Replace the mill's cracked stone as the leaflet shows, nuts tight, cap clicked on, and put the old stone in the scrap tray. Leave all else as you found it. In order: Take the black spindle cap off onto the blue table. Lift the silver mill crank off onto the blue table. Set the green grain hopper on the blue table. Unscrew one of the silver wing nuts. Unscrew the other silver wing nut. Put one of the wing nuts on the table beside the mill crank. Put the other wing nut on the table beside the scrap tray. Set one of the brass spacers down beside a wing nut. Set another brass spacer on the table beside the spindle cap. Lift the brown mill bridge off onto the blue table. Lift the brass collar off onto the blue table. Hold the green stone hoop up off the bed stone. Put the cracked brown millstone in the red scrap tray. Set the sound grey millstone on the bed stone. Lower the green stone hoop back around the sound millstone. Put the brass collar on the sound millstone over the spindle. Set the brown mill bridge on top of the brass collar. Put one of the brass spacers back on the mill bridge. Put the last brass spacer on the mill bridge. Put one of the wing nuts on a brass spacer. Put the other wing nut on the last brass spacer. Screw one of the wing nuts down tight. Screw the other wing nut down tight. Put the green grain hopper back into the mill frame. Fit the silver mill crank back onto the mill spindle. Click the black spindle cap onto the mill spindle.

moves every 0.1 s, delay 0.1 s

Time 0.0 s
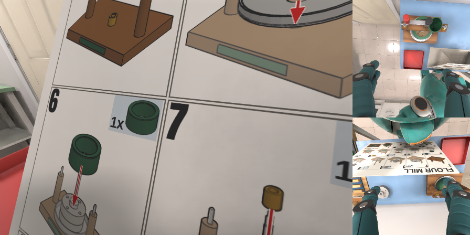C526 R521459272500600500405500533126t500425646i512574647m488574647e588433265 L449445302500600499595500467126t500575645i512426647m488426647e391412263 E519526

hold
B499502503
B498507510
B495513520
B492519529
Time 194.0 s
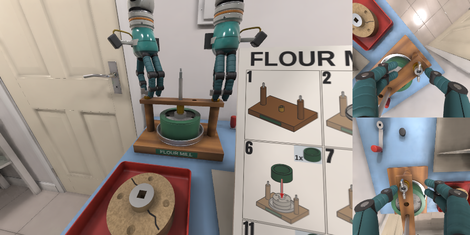C524 R531516329501600500485500401055t500463646i512536647m488536647e591433290 L483518337501600499441502581055t500537646i512464647m488464646e447456273 E486524

R507500483 L517499492
R499500482 L510500486
R492500483 L504500481t500497499
R486500488t500504499 L497500481
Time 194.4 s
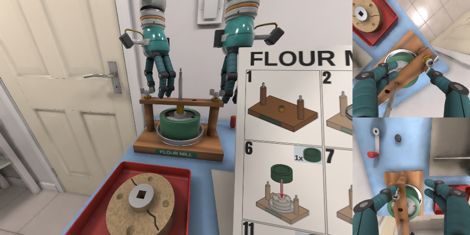C524 R533516322502600500485501401058t500460646i512536647m488536647e593431288 L488518334501600499441501581058t500540646i512464647m488464646e444453272 E486524

R482500494 L490500484500500500500t500496499
R480500502t500505499 L483500490t500496500
R481500509 L479500496t500497500
R487500515t500501500 L479501505
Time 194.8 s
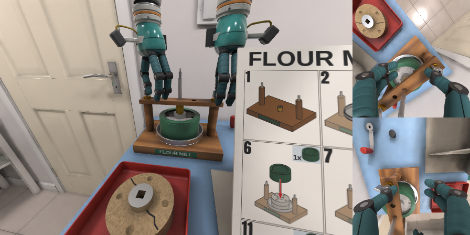C524 R526516321502600500485500401053t500466645i512536647m488536647e587432291 L485518328501600499442501581053t500535645i512464647m488464646e435451271 E486524

R495500519 L483501512t500501500
R504500520t500497501 L490501517t500503500
R511500517t500495501 L498501519t500505500
R516500510t500494501 L505500518
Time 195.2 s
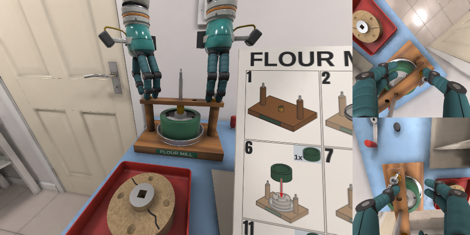C524 R525516327501600500485500401050t500468645i512536647m488536647e586434292 L479518333501600499441502581051t500533645i512464647m488464646e438453272 E486524

R519501503t500494501 L512500514t500505501
R519501496t500495501 L517500508t500504501
R517501489e515495491 L520500501t500503501
R510500484 L518500493
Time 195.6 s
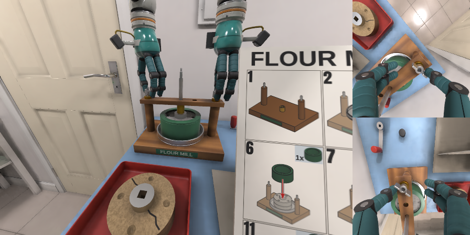C524 R532516328501600500485500401058t500460646i512536647m488536647e592433289 L484518338501600499441502581058t500539646i512464647m488464646e448456273 E486524

R501499481 L514499487t500499500
R493500482t500503499 L507500483t500497500
R487500486t500504499 L500500481t500495499
R483500493t500506499 L492500483t500494499
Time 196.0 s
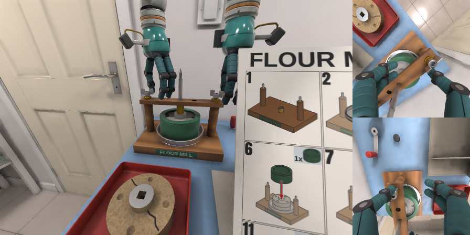C524 R532516321502600500485501401060t500458646i512536647m488536647e593432288 L489518332501600499441501581060t500542646i512464647m488464646e443453272 E486524

R480500499t500506499 L484500486t500494499
R479500508t500505500 L479500494e481493496
R484500514t500503500 L478501502t500498500
R493500519 L482501510
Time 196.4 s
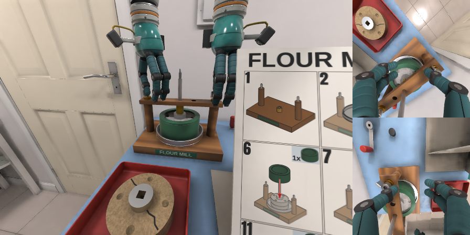C524 R525516322502600500485500401052t500467645i512536647m488536647e586432291 L483518328501600499442501581053t500534645i512464647m488464646e435450271 E486524

R501500520t500498500 L488501516t500502501
R509500517t500496500 L496501519t500503501
R515500512t500494501 L503500519t500505501
R519500506t500493501 L511500515t500505500
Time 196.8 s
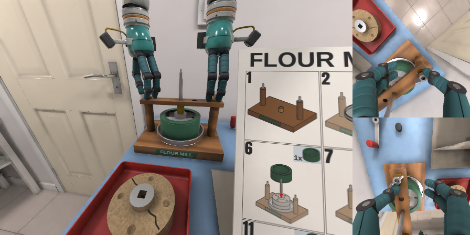C524 R526516328501600500485500401050t500468645i512536647m488536647e587434292 L479518334501600499441502581052t500533645i512464647m488464646e441454272 E486524

R520501498t500494501 L517500510t500505500
R517501490t500496500e514495492 L520500502
R512500484 L519500495
R503499482 L514500488
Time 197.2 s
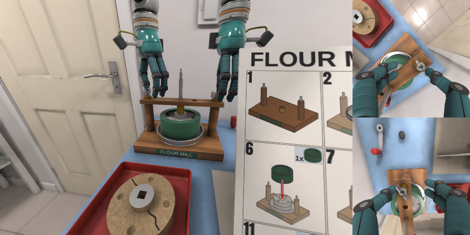C524 R533516326501600500485500401059t500460646i512536647m488536647e593432289 L486518337501600499441502581059t500540646i512464647m488464646e448455273 E486524

R495500482t500502500 L509499483t500498500
R488500485t500504500 L501499481t500496500
R484500490t500505500 L494500482t500494500
R481500498t500506500 L486500486t500494500
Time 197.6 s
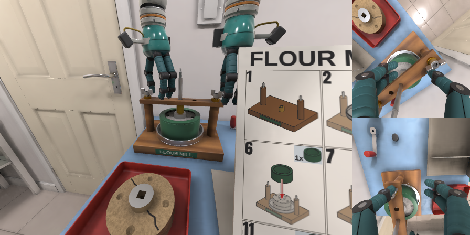C524 R531516320502600500485501401060t500459646i512536647m488536647e592431288 L488518331501600499442501581059t500540646i512464647m488464646e441451272 E486524

R478500505t500506500 L480500492t500495499
R483500513 L478501501
R490500518 L480501508
R500500520 L487501514t500502500
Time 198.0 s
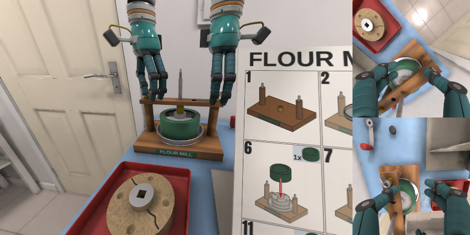C524 R524516323502600500485500401051t500467645i512536647m488536647e586432292 L482518329501600499442501581051t500533645i512464647m488464646e435451271 E486524

R508500518t500497500 L494501518t500504501
R514500513t500495500 L502501519t500505501
R518501508t500494500 L509500517t500506501
R520501500t500494500 L515500511
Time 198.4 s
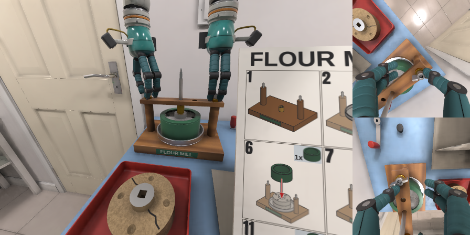C524 R527516329501600500485500401052t500467645i512536647m488536647e588434291 L480518336501600499441502581053t500534645i512464647m488464646e442454273 E486524

R519500492 L519500505t500504501
R513500485t500498500 L520500496
R505500482e507493493 L517499489
R497500482 L510499485t500498500
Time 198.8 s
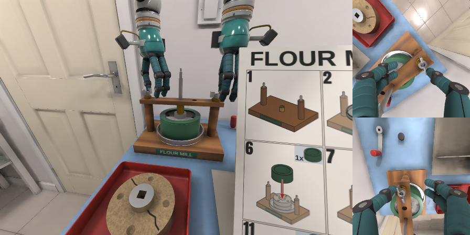C524 R534516325501600500485501401059t500460645i512536647m488536647e594432288 L487518336501600499441501581060t500541646i512464647m488464646e447454273 E486524

R490500484t500503500 L503500482t500496499
R485501489t500505500 L496501481t500494499
R481500495t500506500 L488500484t500494499
R479499503t500506500 L481500491t500495499
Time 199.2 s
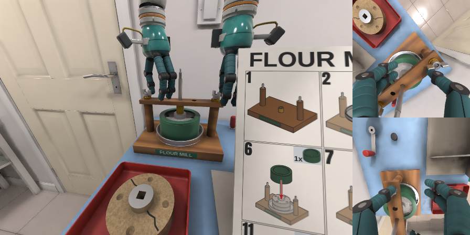C524 R530516320502600500485500401058t500460645i512536647m488536647e590431289 L487518329501600499442501581057t500539646i512464647m488464646e439451271 E486524

R482500511t500504500 L479500498
R489500517 L480501506t500499500
R497500519 L484501513
R506500518t500497501 L491501517t500503501
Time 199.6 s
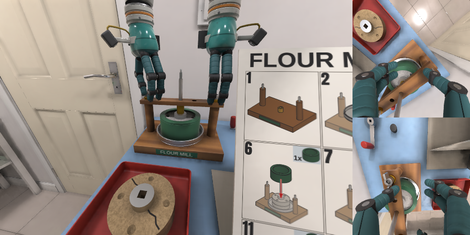C524 R524516324502600500485500401051t500468645i512536647m488536647e585433292 L480518330501600499441501581051t500532645i512464647m488464646e435451271 E486524

R512500515t500496501 L499500519t500505501
R517500509t500494501 L508500517
R520501503t500494501 L514500513t500505501
R519501496t500494500 L517500507t500504500
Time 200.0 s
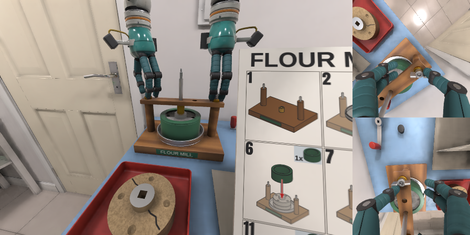C524 R529516329501600500485500401053t500465646i512536647m488536647e589434291 L481518337501600499441502581054t500535645i512464647m488464646e445455273 E486524

R514501491 L517500501t500503500
R508500488 L515500497
R504500488 L511499494t500499500
R501500489t500503500 L509500492
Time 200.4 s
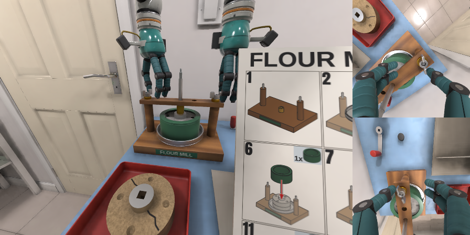C524 R534516326501600500485501401060t500459646i512536647m488536647e594433288 L487518337501600499441501581060t500541646i512464647m488464646e448455273 E486524

R499500490t500504499 L506500492t500496500
R498500492t500506499 L504500492t500495500
R498499494t500507499 L503500493t500494499
R498499495t500508499 Lt500492499
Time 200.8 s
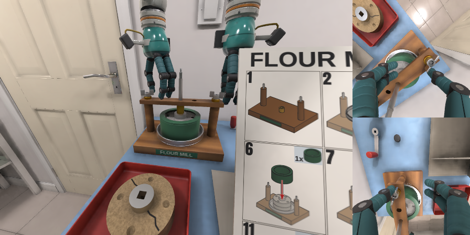C524 R533516322502600500485501401060t500458645i512536647m488536647e594433288 L488518334501600499441501581061t500542646i512464647m488464646e446454272 E486524

Rt500509499 Lt500491499
Lt500490499
Rt500510499 Lt500490499
Rt500510499 Lt500489499
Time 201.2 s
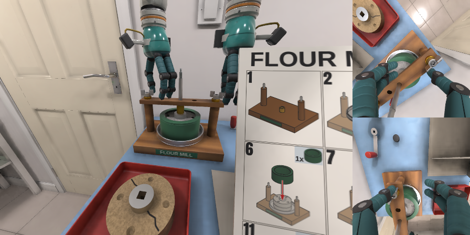C524 R533516322502600500485501401059t500459645i512536647m488536647e594433288 L489518334501600499441501581059t500541646i512464647m488464646e446454272 E486524

Rt500511499
Rt500511499 Lt500489499
Rt500511499
hold
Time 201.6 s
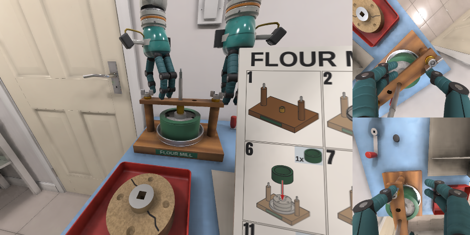C524 R533516322502600500485501401056t500462646i512536647m488536647e594433288 L489518334501600499441501581057t500538646i512464647m488464646e446454272 E486524

Rt500510499 Lt500490498
hold
hold
hold
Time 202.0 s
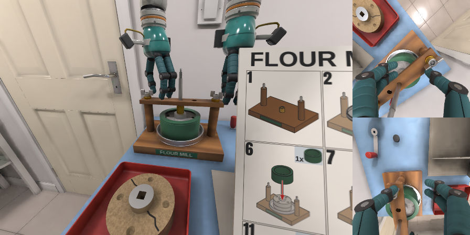C524 R533516322502600500485501401055t500464646i512536647m488536647e594433288 L489518334501600499441501581055t500536645i512464647m488464646e446454272 E486524

R499499497
R502499501 L500499502
R504497504 L500497505t500492499
R503492503t500506499e501495497 L500492504
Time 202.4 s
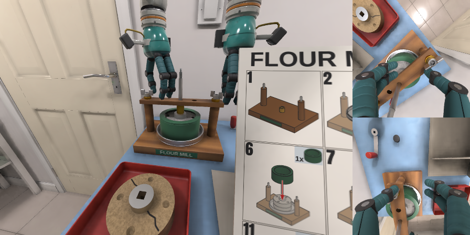C524 R534516323502600500485500401051t500468645i512536647m488536647e595433288 L489518335501600499441501581051t500532645i512464647m488464646e448455273 E486524

R501486502t500502499 L498485501t500498500
R503483502t500496500 L494479497502500497500t500501500
R508483502t500493501 L489475492505500494500t500506501
R516490505t500493501 L480479484507500491500t500507501
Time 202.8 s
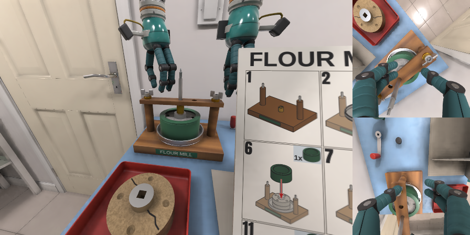C524 R536510324501600500485500401049t500469645i512536647m488536647e596430286 L487511335504600501441501581048t500530644i512464647m488464646e441449271 E486524

R524499507 L473485477508500490500t500506501
R531507509t500492500i500506500m500506500 L467490472508500488500
R539513512t500487500i500512500m500512500 L463492467509500487500
R545518514 L462495467509500487500e431497457
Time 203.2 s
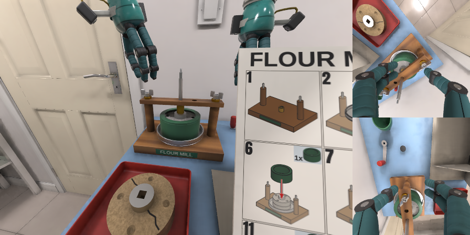C524 R547510327501600500485500401060t500461645i512538647m488538647e605433282 L476505325519597513441500581055t500536646i512464647m488464646e410444259 E486524

R547521514 L468497471507500489500
R546523514 L478499479505500492500
R546525514e515511493 L486501487503500495500
R546526514 L492500494
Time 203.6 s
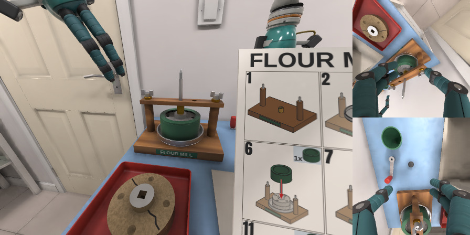C524 R567520333501600500485500401078t500452645i512547647m488547647e613439279 L464504314533591524441500581055t500536646i512464647m488464646e393444246 E486524

R545525514 L497500497500501499500
R542525512
R537521511 L500500500500500500500
R530516509
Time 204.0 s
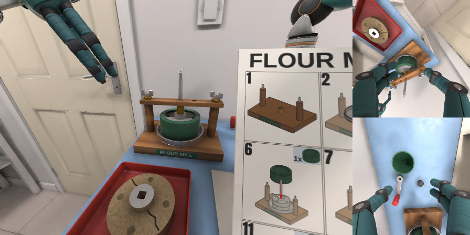C524 R585531339501600500485500401078t500452645i512547647m488547647e617445277 L463504313535591524442501581055t500536646i512464647m488464646e391445244 E486524

R521512506
R513508504
R507504503
R504502502
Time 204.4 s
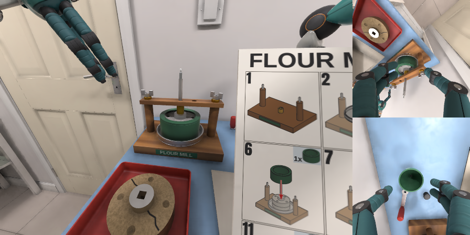C524 R594535341501600500485500401078t500452645i512547647m488547647e618447278 L463504313534591524441500581055t500536646i512464647m488464646e391445244 E486524

hold
hold
hold
R501505499
R501511498
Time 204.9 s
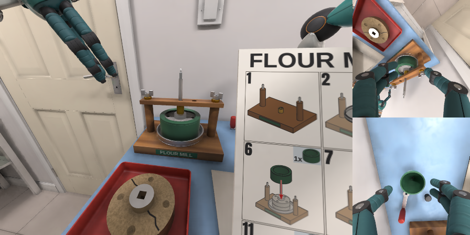C524 R594536342501600500485500401078t500452645i512547647m488547647e618448278 L463504313534591524441500581055t500536646i512464647m488464646e391445244 E486524

R501514499
R500514500t500505500i500496500m500496500
R500511500t500506500i500495500m500495500
R500507500i500495500e497500503
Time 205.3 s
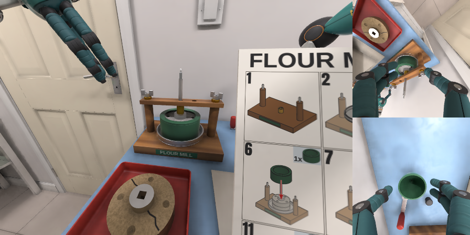C524 R595542341501600500485500401075t500454645i512546646m488546647e618450279 L463504313534591524441500581055t500536646i512464647m488464646e391445244 E486524

R500503500t500505500i500495500m500495500
Rt500504500i500495500m500495500
Rt500504500i500495500m500495500
Rt500505500i500495500m500495500
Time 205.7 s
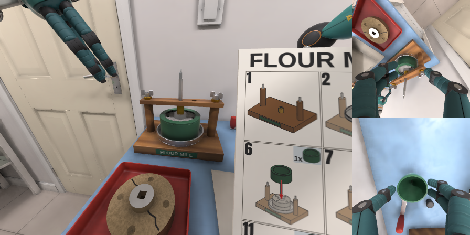C524 R595543341501600500485500401063t500460645i512540647m488540647e617449279 L463504313534591524441500581055t500536646i512464647m488464646e391445244 E486524

Rt500505500i500495500m500495500
Rt500501500i500495500m500499500
Rt500502500i500499500m500498500
Rt500508499i500496499m500494499
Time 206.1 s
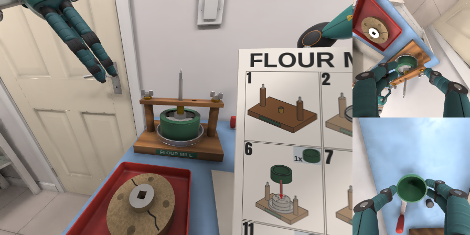C524 R595543341501600500485500401058t500462646i512537647m488538647e617449279 L463504313534591524441500581055t500536646i512464647m488464646e391445244 E486524

Rt500513498i500492499m500491499
Rt500515497i500490498m500489498
R500496500i500489498m500488498
R500491500
R500486500
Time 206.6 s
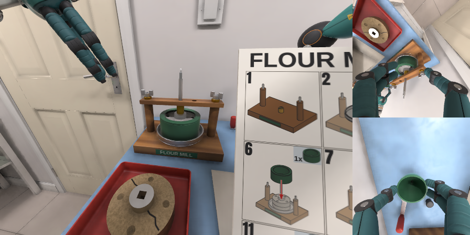C524 R595541341501600500485500401055t500464645i512536646m488537647e617449279 L463504313534591524441500581055t500536646i512464647m488464646e391445244 E486524

R500484500
R500486500
R499491500
R500496500
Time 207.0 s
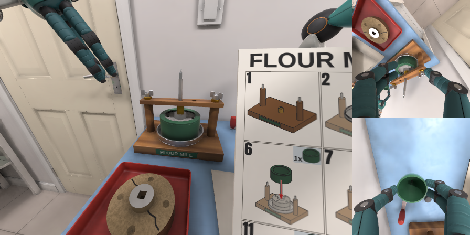C524 R595536341501600500485500401055t500464645i512536646m488537647e618447277 L463504313534591524441500581055t500536646i512464647m488464646e391445244 E486524

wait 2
R500500500
R499499500
R498494500
R495486500
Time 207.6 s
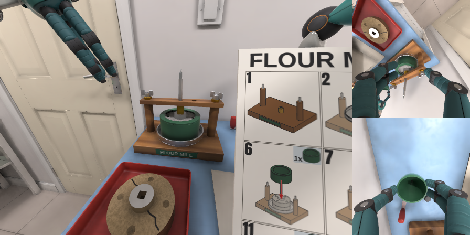C524 R594535341501600500485500401055t500464645i512536646m488537647e618446277 L463504313534591524441500581055t500536646i512464647m488464646e391445244 E486524

R486477499
R475470499
R467468498
R461468498
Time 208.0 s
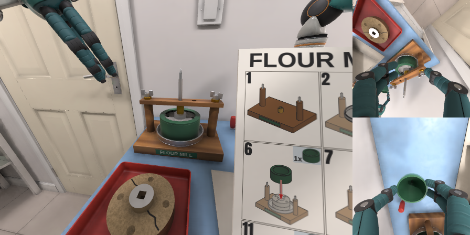C524 R587525341501600500485501401055t500464645i512536646m488537647e617442277 L463504313534591524441500581055t500536646i512464647m488464646e391445244 E486524

R458468498e484484507
R457469497e481484509
R457471497e480485509
R456472497e478485509
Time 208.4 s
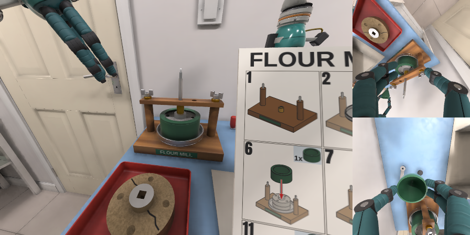C524 R569511340502600500485501401055t500464645i512536646m488537647e609436280 L463504313534591524441500581055t500536646i512464647m488464646e391444245 E486524

R455474497500500500500
R454474498
R453477497
R453478497
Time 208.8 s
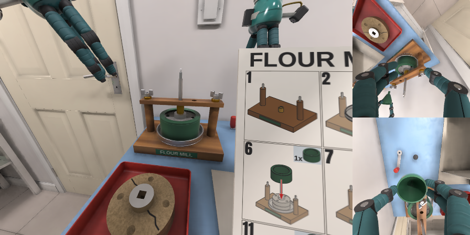C524 R550500338502600500485501401055t500464645i512536646m488537647e598430285 L463504313534591524441500581055t500536646i512464647m488464646e391445245 E486524

R452480497
R452483497
R452489497501500501500e465492508
R455496497e465495508
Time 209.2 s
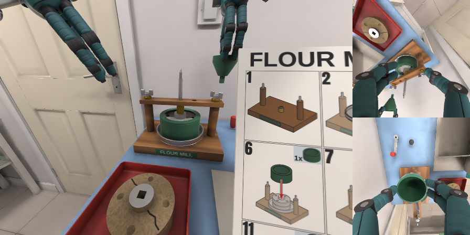C524 R529492337501600500485500401055t500464645i512536646m488537647e583427289 L463503313534591524441500581055t500536646i512464647m488464646e391444244 E486524

R466507498e473500507
R478517499
R489523500
R496524500
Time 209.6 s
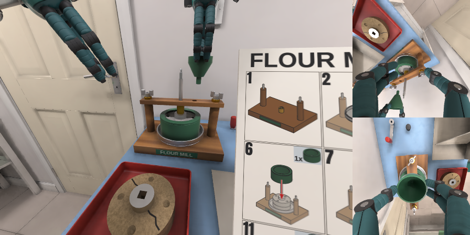C524 R516496336501600501485501401055t500464645i512536646m488537647e575428292 L463504313534591524441500581055t500536646i512464647m488464646e391445244 E486524

R500519500
R501512500
R500507500
R500504500
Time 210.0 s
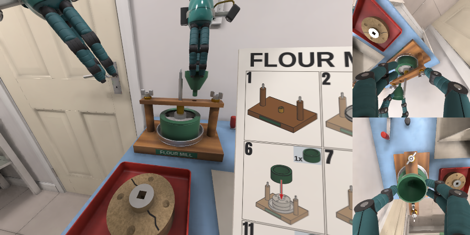C524 R515503336501600501485501401055t500464645i512536646m488537647e575431293 L463504313534591524441500581055t500536646i512464647m488464646e391444244 E486524

hold
hold
hold
R500503500
R500506500
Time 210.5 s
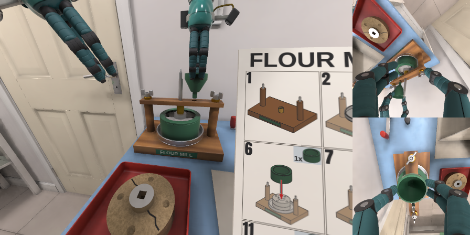C524 R515504336501600501485501401055t500464645i512536646m488537647e575431293 L463504313534591524441500581055t500536646i512464647m488464646e391445244 E486524

R500507499
R500506500
R501505500
R500504500
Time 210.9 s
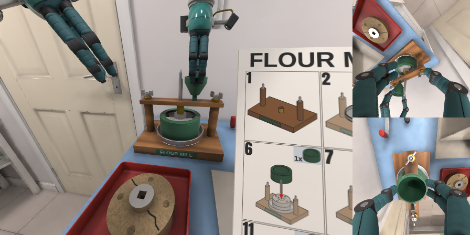C524 R515507336501600501485501401055t500464645i512536646m488537647e575432294 L463504313534591524441500581055t500536646i512464647m488464646e391445244 E486524

hold
R500500500
hold
hold
R500502500500500499500
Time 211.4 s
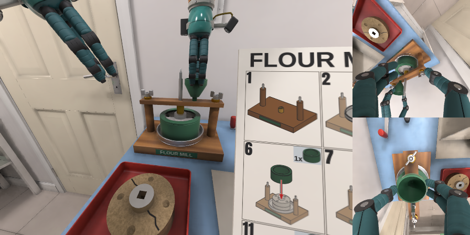C524 R515508336501600501485501401055t500464645i512536646m488537647e575432294 L463504313534591524441500581055t500536646i512464647m488464646e391445244 E486524

R500505500
R500507500500500499500
R500507500
R500506500
